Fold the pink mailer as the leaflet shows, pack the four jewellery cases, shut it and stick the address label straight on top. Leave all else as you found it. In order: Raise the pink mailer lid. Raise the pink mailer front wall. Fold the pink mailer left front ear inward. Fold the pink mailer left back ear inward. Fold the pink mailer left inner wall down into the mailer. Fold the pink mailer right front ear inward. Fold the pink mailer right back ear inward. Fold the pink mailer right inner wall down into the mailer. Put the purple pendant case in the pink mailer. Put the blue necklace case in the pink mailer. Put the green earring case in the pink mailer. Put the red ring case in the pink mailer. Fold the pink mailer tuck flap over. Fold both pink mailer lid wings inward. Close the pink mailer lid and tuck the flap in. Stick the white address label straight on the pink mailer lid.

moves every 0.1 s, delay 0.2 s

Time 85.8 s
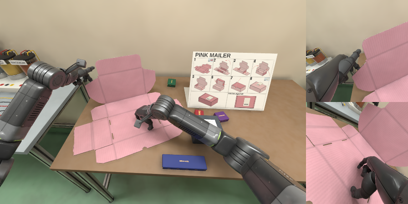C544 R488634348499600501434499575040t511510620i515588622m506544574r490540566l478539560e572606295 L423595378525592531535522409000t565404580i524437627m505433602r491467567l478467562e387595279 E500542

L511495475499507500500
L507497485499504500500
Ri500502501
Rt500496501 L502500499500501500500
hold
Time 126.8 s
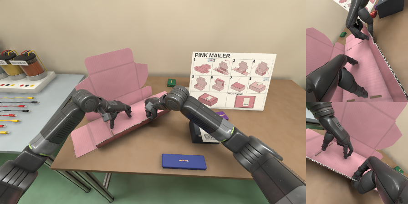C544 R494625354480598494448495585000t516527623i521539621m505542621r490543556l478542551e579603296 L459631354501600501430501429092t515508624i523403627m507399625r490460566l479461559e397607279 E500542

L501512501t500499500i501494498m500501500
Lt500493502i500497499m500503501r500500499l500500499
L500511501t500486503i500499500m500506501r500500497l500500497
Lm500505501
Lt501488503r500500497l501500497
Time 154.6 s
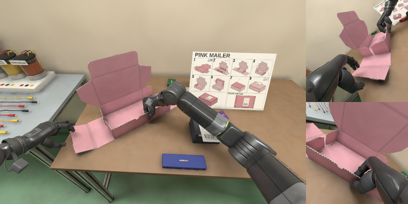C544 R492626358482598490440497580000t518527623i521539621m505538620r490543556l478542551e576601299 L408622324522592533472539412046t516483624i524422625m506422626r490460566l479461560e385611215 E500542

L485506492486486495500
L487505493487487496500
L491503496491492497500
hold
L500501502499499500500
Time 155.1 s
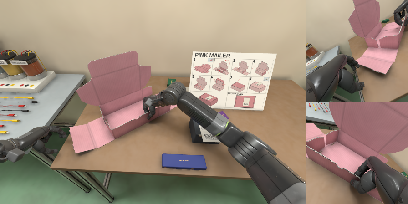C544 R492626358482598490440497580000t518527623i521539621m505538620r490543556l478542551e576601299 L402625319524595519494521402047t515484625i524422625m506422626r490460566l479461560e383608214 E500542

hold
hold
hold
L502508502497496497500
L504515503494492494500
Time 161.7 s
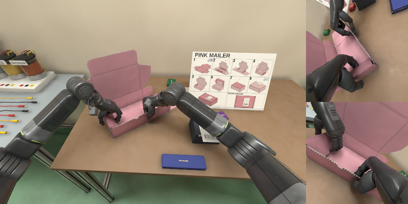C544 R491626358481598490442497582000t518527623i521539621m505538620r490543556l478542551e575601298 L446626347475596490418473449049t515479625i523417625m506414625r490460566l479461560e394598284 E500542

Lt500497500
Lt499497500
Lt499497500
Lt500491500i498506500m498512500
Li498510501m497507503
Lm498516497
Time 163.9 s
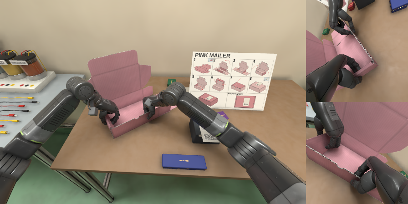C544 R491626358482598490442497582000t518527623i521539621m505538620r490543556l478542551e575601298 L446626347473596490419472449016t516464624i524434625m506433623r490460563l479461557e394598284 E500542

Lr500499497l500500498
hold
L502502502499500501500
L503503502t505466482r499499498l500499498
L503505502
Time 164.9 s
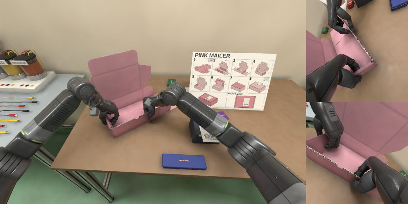C544 R492627358482598490443497582000t518527623i521539621m505538620r490543556l478542551e575601299 L445627347472595489419470449012t516462623i523435625m506435623r490458556l478459551e394598285 E500542

hold
L503503502499501501500
L503500502498501502500t507467482i498515494m499508497
L503499502497500503500
R501517500 L502499502497500504500
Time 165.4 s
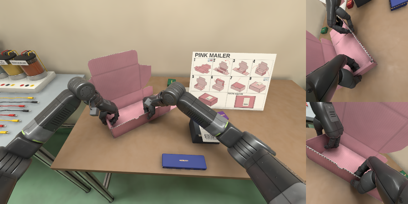C544 R492626358482598490443497582000t518527623i521539621m505538620r490543556l478542551e575601299 L445627347471595489419469450011t516462623i523436625m506436623r490457556l478458551e395598285 E500542

L502499502
L501499501
hold
L502500502499500501500
L503502503t508470484i499517494m500510496
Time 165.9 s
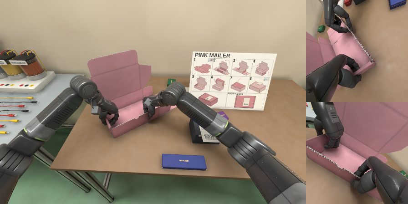C544 R491626358482598490442498582000t518527623i521539621m505538620r490543556l478542551e575601298 L445627346467593486420465451010t516460622i523435625m505435623r490457556l478458551e395597286 E500542

L504505503500500500500
L504507503501500499500
L504508502501500498500
L504509502501500498500
L504509502501500497500t507468483
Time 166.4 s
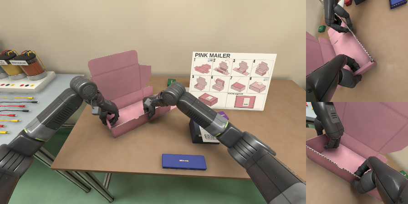C544 R492627358482598490443497582000t518527623i521539621m505538620r490543556l478542551e575601299 L445627347468594487420466450009t517461623i524436625m506436622r490457556l478458551e396597286 E500542

L504509502t502468483i497515494m500507497
hold
hold
L502507501502500493500t502474487i499511496m500502499
L500507501505500487500t501479491i499508497m500500501
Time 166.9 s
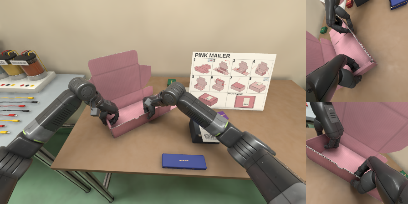C544 R492627359482598490443497582000t518527623i521539621m505538620r490543556l478542551e575601299 L445628347470595489419469450009t517462623i523438624m506438622r490457555l478458550e395598286 E500542

L498508500506499484500t501482493i499506498m500498501r500500501
L497511499505499486500t501483494i499504499m500496501
L496515499503499489500t501483494i500503499m500496501
L495518499502499492500t501483495m500497501
L495519499500498494500t501483495i500502499m500498501
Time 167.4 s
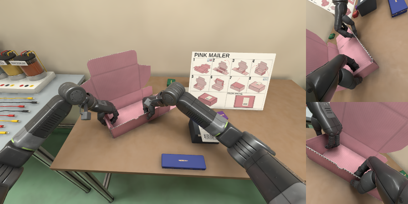C544 R491626358481598490442497582000t518527623i521539621m505538620r490543556l478542551e574601299 L445627347487599497415488449016t516468625i522438624m506436622r490456556l478458551e390600279 E500542

L494520498i500502500m500498501
L494520498t500483495
Li500502500
Lm500499500
Lt500484496i500501500
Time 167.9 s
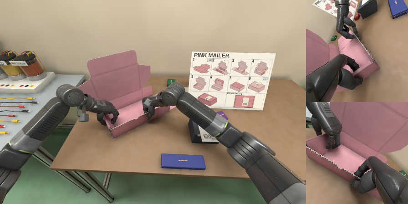C544 R490627358481598490443497582000t518527623i521539621m505538620r490543556l478542551e574601299 L445627348490600499415491449020t516471625i523438624m506432624r490456555l478458550e389601277 E500542

hold
hold
L493520498
hold
hold
L493520497
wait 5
R500517502t501532488i497493496m499493496 L493514498t501478493i500504498m500502499l500500501
R499517503t500528490i498494497m499495497 L493507498t502474492i499506498m500504499
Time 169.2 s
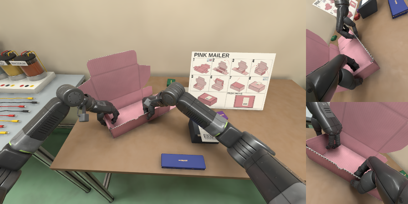C544 R490627358481598490443497582000t518527623i521539621m505538620r490543556l478542551e574601299 L445628348490600499415491449022t516471625i523438625m506432624r490456555l478458550e389601277 E500542

Rt500525491i498495497m499495497 L494503499t502474491m500504499
R499516501t499523492i498495497m499495497 L495499500
Rt499522494m499496499 L496498501
Rt499522494i499497499 L497497501t501477492i499507498
Rt499522494m500497499 Lt501479492
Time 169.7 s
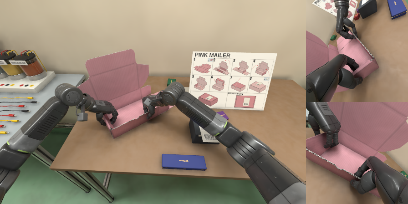C544 R491627358481598490443497582000t518527623i521539621m505539620r490543556l478542551e574601298 L445627346490600497415490449016t516468625i523438624m506436623r490456556l478458551e389601276 E500542

Rt499521494
Rt499520494
L500498501
Rt499519495
L500499501
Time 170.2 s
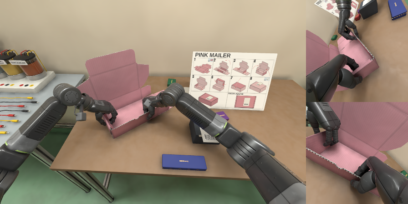C544 R491628358482598490443498582000t518528623i521540622m505540622r490543556l478542551e575602298 L445626346492600497415492448014t516466624i523438625m506436623r490456556l478458551e389601275 E500542

hold
Rm500496498 Lt500480493
hold
hold
Rt500528489i497491495m499492495
Rt501534485i495489493m498489492
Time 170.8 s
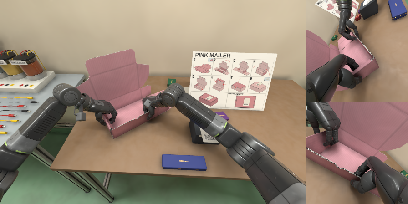C544 R491628358482598490443498582000t518528624i521540622m505540622r490543556l478542551e575602298 L445626346492600497415492448014t516466625i523438625m506436623r490456556l478458551e389601275 E500542

R501510500500498499500t502536484i495488493
R500510501500497499500
R500510502
R500511502t502537484i496490494m498490493
R500511502
hold
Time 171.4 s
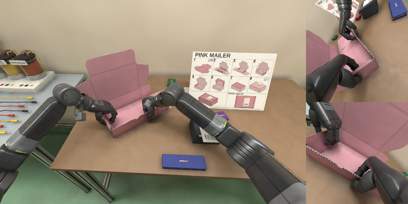C544 R491629359482598490440498580000t518528624i521540622m505540621r490543556l478542551e574601298 L445626346493600497415492448014t516466625i523438624m506436623r490456556l478458551e389601275 E500542

hold
Lt497500500i499504500m498504501
Lt496500499i499509497m498508496
Lm499508496
Lt497497498m500508496
Lt499494498m500508495
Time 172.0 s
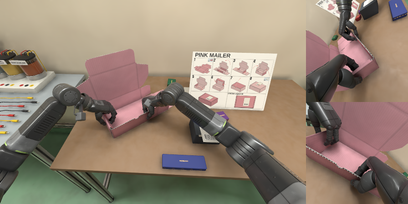C544 R491629359482598490440498580000t518528624i521540622m505540621r490543556l478542551e574601299 L445626346493600497415493447014t514468625i522439625m504439623r490456556l478458551e389601275 E500542

Lt500491498m500508496
Lt501488498i499506498
hold
Lt500497500
Lt501496499i499506498
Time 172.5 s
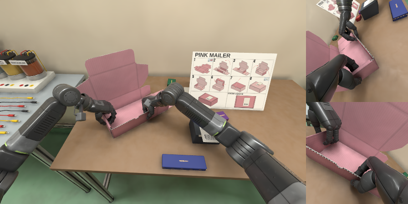C544 R490629359482598490440498580000t518528624i521540622m505540621r490543556l478542551e574601298 L445626346494600497415493447009t513468624i522443623m504445619r490457556l478458551e389601275 E500542

Lt501494498i499507497
Lt502492497
Lt502490497
Lt502489497i502496501m502492505r500503509l501502508
L498499501t503480494i502500500m502496504r500503507l501502505
L498500500t504473490i501506498m502502500r500501503l501500502
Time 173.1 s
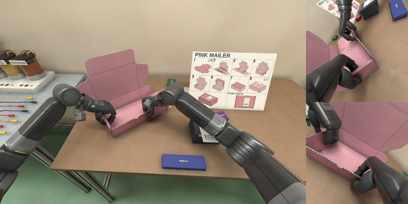C544 R490629359482598490440498580000t518528624i521540622m505540621r490543556l478542551e574601298 L445626346494600497415493447008t514468624i521444623m504445619r490457556l478459552e389601275 E500542

Lt503476491i499510497m500508496r500499499l501499498
Li498510497m500509496r500499498l501499498
L500503501m500507497r500500498l500499498
L500503501r500500498l500500498
L500504501l500500498
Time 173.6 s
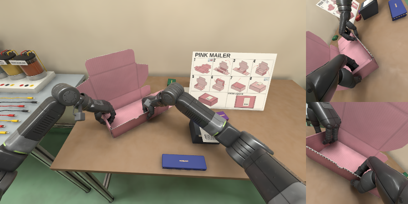C544 R490629359482598490440498580000t518528624i521540622m505540621r490543556l478542551e574601299 L444626346493600498415493448006t515464624i523443624m506444622r490457558l479459554e388600275 E500542

Lt503479492l500499498
Lr500500499l500499498
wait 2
L501507501
L501510501m499507496
L501512501
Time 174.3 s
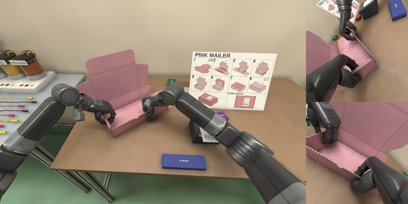C544 R491629359482598490440497580000t518528624i521540622m505540621r490543556l478542551e574601299 L444626346493600498415493447005t515463624i522443624m506444622r490456556l478458551e388601275 E500542

L501515501
L500517501t503477491i500505498m500502500
R499511502 L500518501
L500520501
R499511503 L500521500
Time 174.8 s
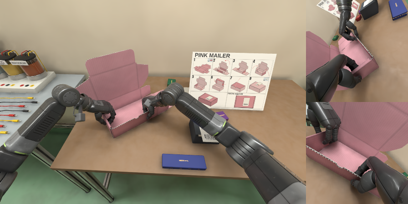C544 R491629360482598490440497580000t518529624i521541622m505540621r490543556l478542551e574601299 L444626347493600499415494447004t515464624i522444623m506445621r490456555l478458551e388601276 E500542

L500521500
R498511503 L500522500
R498511503499500499500
L500522500
hold
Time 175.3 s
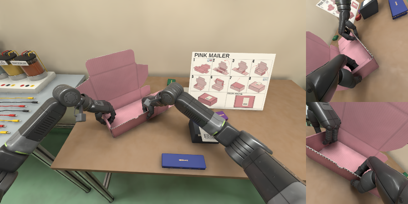C543 R490629361482598490440498580000t518529624i521540622m505540621r490543556l478542551e573601300 L444627348492600500415493447005t516465624i523445623m506445622r490457554l478458551e388601277 E500542

hold
Lt499509500i498509496m499509495r500500501l501500500
Lt499509499
R499511503 Lt500508499r500500501
Lt500506499i499505498m500503498
Lt501500500i499505498m500503498
